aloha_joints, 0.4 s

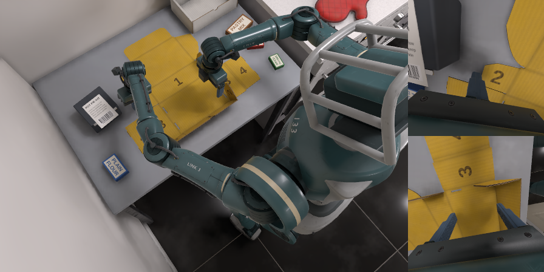R joints 75 12 -85 83 -104 90 -15, 467 3 88, -1 1 -100, -100 8 1, 91. L joints 69 20 -72 46 58 -88 21, 611 254 30, 1 21 -98, -8 -98 -21, 0. Torso joints 423. Base. Camera 61 410 1121, 25 -23 -94, -67 -74 1
[1.200, 0.347, -1.261, 0.803, 1.004, -1.534, 0.361, 0.00, 1.313, 0.211, -1.483, 1.444, -1.817, 1.564, -0.264, 0.83, 0.423, 0.000, 0.000, 0.000]

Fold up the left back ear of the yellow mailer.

[1.179, 0.318, -1.265, 0.746, 0.990, -1.490, 0.345, 0.00, 1.219, 0.131, -1.556, 1.257, -1.900, 1.436, -0.338, 0.83, 0.423, 0.000, 0.000, 0.000]
